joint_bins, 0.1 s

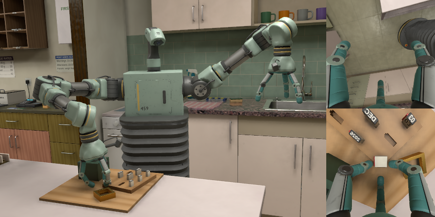R joints 99 32 -112 88 -96 80 -139, 540 -152 34, -5 16 -99, 97 -23 -8, 44, tips 0 -30 147, 26 15 146, -26 15 147. L joints -11 128 11 90 -87 107 -117, 396 494 290, 0 0 -100, 0 -100 0, 142, tips 0 82 147, 71 -41 147, -71 -41 147. Torso joints 335. Camera 1620 144 463, -98 -7 -16, -6 100 -3

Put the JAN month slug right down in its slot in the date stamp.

128 128 128 128 128 128 128 60 128 129 128 128 128 128 128 128 128 128 128 128 128 128 128 128 255 128 128 128 128 128 128 128 128 128 128
